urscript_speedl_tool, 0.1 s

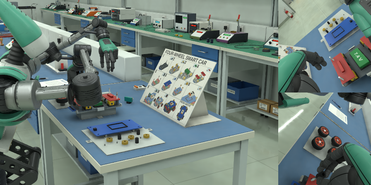R -302 457 1720, -2 100 4, -43 -5 90, 4, tips 15 35 124, 23 56 126, 6 53 125, -10 43 56, -22 42 51. L -160 385 1834, 0 100 0, -46 0 89, 80, tips 15 0 124, 24 -94 125, 7 -94 125, -10 -40 66, -22 -39 60. Base. Camera 583, 0 27 96, 100 1 0

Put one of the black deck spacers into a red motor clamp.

speedl(in_tool([-0.001, 0.001, 0.018, 0.00, 0.00, 0.00]), a=5) # right
rq_move(255) # right
set_thumb([0.000, 0.000, 0.000]) # right
set_index([0.000, 0.000, 0.000]) # right
set_middle([0.000, 0.000, 0.000]) # right
set_ring([0.000, 0.000, 0.000]) # right
set_little([0.000, 0.000, 0.000]) # right
speedl(in_tool([0.000, 0.000, 0.000, 0.00, 0.00, 0.00]), a=5) # left
rq_move(44) # left
set_thumb([0.000, 0.000, 0.000]) # left
set_index([0.000, 0.000, 0.000]) # left
set_middle([0.000, 0.000, 0.000]) # left
set_ring([0.000, 0.000, 0.000]) # left
set_little([0.000, 0.000, 0.000]) # left
set_base([0.000, 0.000, 0.00])
